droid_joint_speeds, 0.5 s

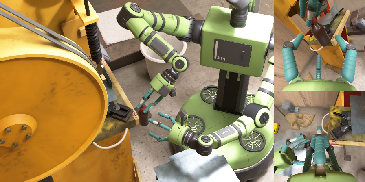R joints -40 137 51 133 -113 92 -90, 487 -275 138, 64 -50 -58, -30 -86 40, 27. L joints 53 -8 -39 56 -69 64 -78, 503 -228 71, -19 -98 0, -98 19 -3, 91. Torso joints 460. Camera 1500 172 1570, -58 -27 -77, -34 94 -7

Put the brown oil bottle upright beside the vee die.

[-0.04, -0.10, -0.14, -0.59, -0.07, -0.15, -0.38, 0.90, -0.02, 0.17, 0.06, 0.09, 0.07, 0.12, 0.01, 0.10, 0.000]
